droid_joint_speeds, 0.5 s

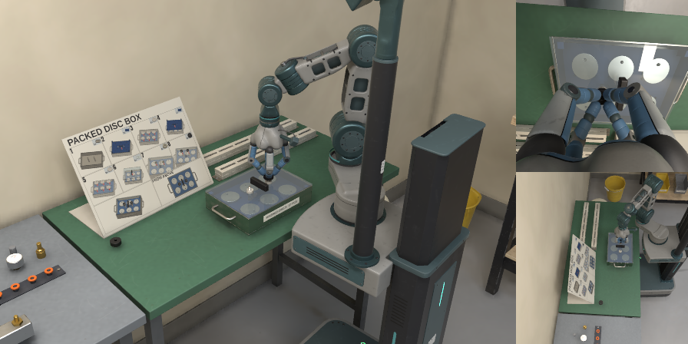R joints 43 -84 -12 137 0 55 -2, 359 43 110, 0 0 -100, 73 69 0, 13, tips 0 -16 156, 16 0 156, 0 16 156, -16 0 156. Torso joints 578. Base. Camera -650 1221 1022, 57 -64 -51, -74 -67 0

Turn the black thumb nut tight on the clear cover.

[-0.11, 0.14, -0.07, 0.07, -0.02, 0.00, 2.21, 1.00, 0.000, 0.000, 0.000, 0.000, 0.000, 0.000, 0.000, 0.000, 0.000, 0.000, 0.000, 0.000, 0.000, 0.000, 0.000, 0.000]
